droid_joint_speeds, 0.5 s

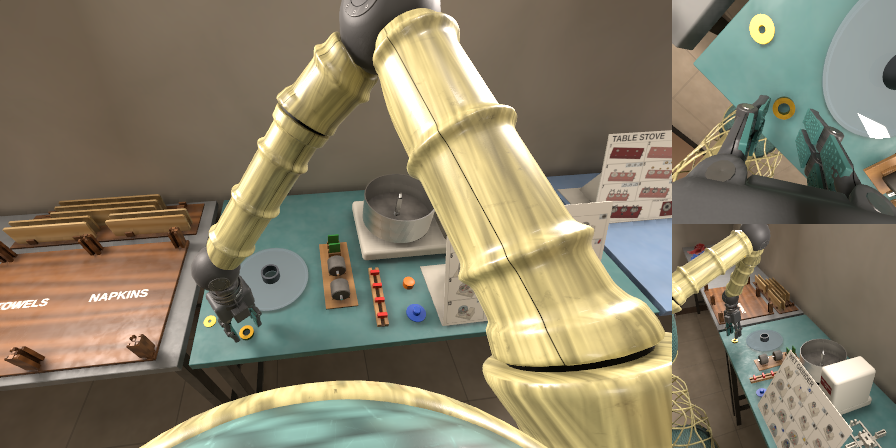R joints 117 -8 46 115 -78 -37 72, 487 178 912, 0 1 -100, 57 -82 -1, 46. Torso joints 764. Base. Camera 130 -9 1613, 68 -8 -72, -12 -99 0

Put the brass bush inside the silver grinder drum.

[0.00, -0.01, 0.00, -0.01, 0.00, 0.00, 0.01, 0.59, 0.000, 0.000, 0.000, 0.000]
